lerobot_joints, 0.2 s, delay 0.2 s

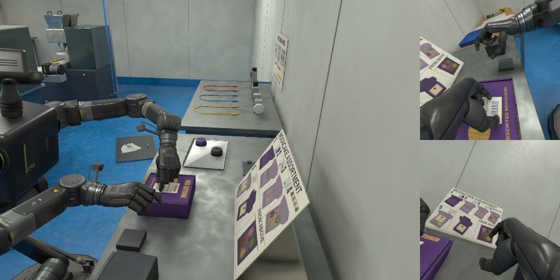R joints 92 59 -91 132 -2 -70 106, 563 -181 120, 70 19 -68, 71 -18 68, 33, tips 15 14 124, 15 79 125, 6 44 74, -10 40 66, -21 39 59. L joints 102 28 -88 82 113 -60 -11, 537 1 73, -24 -11 -97, -42 91 0, 25, tips 14 -19 125, 14 -73 126, 6 -44 74, -10 -40 66, -22 -39 60. Torso joints 177. Base. Camera 783 -867 656, -7 91 -42, 100 9 2
{"right_j1.pos": 91.8, "right_j2.pos": 59.4, "right_j3.pos": -91.4, "right_j4.pos": 131.7, "right_j5.pos": -1.6, "right_j6.pos": -69.8, "right_j7.pos": 106.2, "right_grip.pos": 34, "right_thumb_x.pos": 14.9, "right_thumb_y.pos": 13.8, "right_thumb_z.pos": 124.0, "right_index_x.pos": 14.9, "right_index_y.pos": 79.2, "right_index_z.pos": 125.1, "right_middle_x.pos": 6.5, "right_middle_y.pos": 43.7, "right_middle_z.pos": 74.0, "right_ring_x.pos": -9.5, "right_ring_y.pos": 39.8, "right_ring_z.pos": 65.9, "right_little_x.pos": -21.1, "right_little_y.pos": 39.4, "right_little_z.pos": 59.4, "left_j1.pos": 102.0, "left_j2.pos": 27.6, "left_j3.pos": -87.7, "left_j4.pos": 81.8, "left_j5.pos": 113.0, "left_j6.pos": -59.9, "left_j7.pos": -11.0, "left_grip.pos": 26, "left_thumb_x.pos": 14.1, "left_thumb_y.pos": -18.8, "left_thumb_z.pos": 125.0, "left_index_x.pos": 14.4, "left_index_y.pos": -73.3, "left_index_z.pos": 125.6, "left_middle_x.pos": 6.3, "left_middle_y.pos": -43.5, "left_middle_z.pos": 74.0, "left_ring_x.pos": -9.7, "left_ring_y.pos": -39.9, "left_ring_z.pos": 66.3, "left_little_x.pos": -21.5, "left_little_y.pos": -39.1, "left_little_z.pos": 59.9, "t1.pos": 176.8, "forward.pos": 0.0, "left.pos": 0.0, "turn_left.pos": 0.0}

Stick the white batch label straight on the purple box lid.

{"right_j1.pos": 91.5, "right_j2.pos": 59.4, "right_j3.pos": -91.6, "right_j4.pos": 131.7, "right_j5.pos": -1.9, "right_j6.pos": -69.9, "right_j7.pos": 106.4, "right_grip.pos": 34, "right_thumb_x.pos": 14.9, "right_thumb_y.pos": 13.8, "right_thumb_z.pos": 124.0, "right_index_x.pos": 14.5, "right_index_y.pos": 79.0, "right_index_z.pos": 125.0, "right_middle_x.pos": 6.4, "right_middle_y.pos": 43.2, "right_middle_z.pos": 73.7, "right_ring_x.pos": -9.5, "right_ring_y.pos": 39.7, "right_ring_z.pos": 65.1, "right_little_x.pos": -21.3, "right_little_y.pos": 39.8, "right_little_z.pos": 58.9, "left_j1.pos": 103.2, "left_j2.pos": 32.9, "left_j3.pos": -84.2, "left_j4.pos": 83.6, "left_j5.pos": 116.9, "left_j6.pos": -59.8, "left_j7.pos": -6.6, "left_grip.pos": 44, "left_thumb_x.pos": 14.4, "left_thumb_y.pos": -8.8, "left_thumb_z.pos": 124.6, "left_index_x.pos": 14.6, "left_index_y.pos": -85.4, "left_index_z.pos": 126.0, "left_middle_x.pos": 6.3, "left_middle_y.pos": -43.5, "left_middle_z.pos": 74.1, "left_ring_x.pos": -9.7, "left_ring_y.pos": -39.9, "left_ring_z.pos": 66.3, "left_little_x.pos": -21.4, "left_little_y.pos": -39.1, "left_little_z.pos": 60.0, "t1.pos": 178.7, "forward.pos": 0.1, "left.pos": 0.0, "turn_left.pos": 0.0}
